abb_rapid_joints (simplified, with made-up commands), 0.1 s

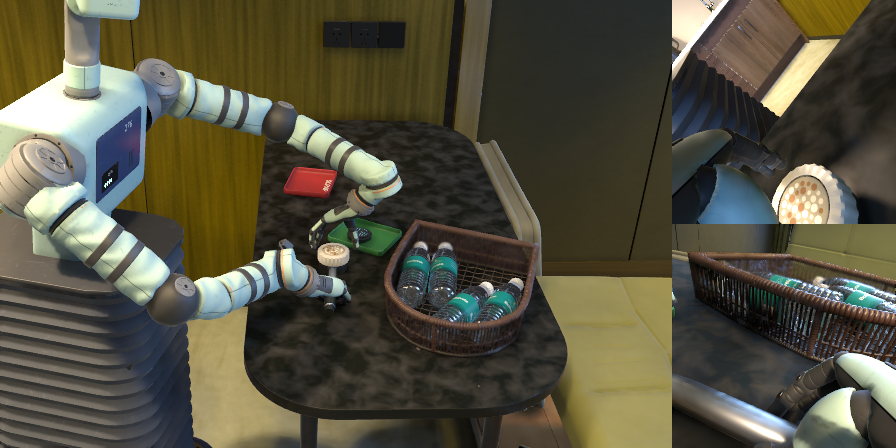R joints 57 13 -70 73 34 -42 98, 493 147 17, -11 56 -82, 98 19 0, 20, tips 12 22 105, 18 54 105, 4 54 105. L joints 60 47 -58 64 148 -140 -90, 467 294 66, 0 -1 -100, 99 14 0, 81, tips 13 8 104, 18 -85 106, 3 -89 105. Torso joints 245. Base. Camera 837 -1365 1041, -19 86 -48, 97 23 3
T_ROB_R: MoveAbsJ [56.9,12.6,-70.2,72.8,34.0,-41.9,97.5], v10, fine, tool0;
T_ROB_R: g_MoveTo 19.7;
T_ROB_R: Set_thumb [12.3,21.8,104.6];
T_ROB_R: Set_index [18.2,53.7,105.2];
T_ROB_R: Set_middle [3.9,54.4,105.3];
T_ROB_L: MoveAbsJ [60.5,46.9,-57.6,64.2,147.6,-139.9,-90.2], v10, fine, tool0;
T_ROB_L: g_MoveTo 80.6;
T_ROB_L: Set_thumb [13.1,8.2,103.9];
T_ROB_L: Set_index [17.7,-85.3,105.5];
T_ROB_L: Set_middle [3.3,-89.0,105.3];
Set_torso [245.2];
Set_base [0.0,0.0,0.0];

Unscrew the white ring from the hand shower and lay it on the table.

T_ROB_R: MoveAbsJ [56.9,12.5,-70.3,72.7,33.9,-41.7,97.5], v10, fine, tool0;
T_ROB_R: g_MoveTo 4.3;
T_ROB_R: Set_thumb [13.3,42.8,98.0];
T_ROB_R: Set_index [17.2,38.7,99.7];
T_ROB_R: Set_middle [3.7,48.9,102.7];
T_ROB_L: MoveAbsJ [59.8,43.8,-57.8,61.8,143.9,-142.6,-95.2], v150, fine, tool0;
T_ROB_L: g_MoveTo 71.8;
T_ROB_L: Set_thumb [13.0,1.4,104.3];
T_ROB_L: Set_index [17.7,-82.4,105.4];
T_ROB_L: Set_middle [3.3,-84.5,105.3];
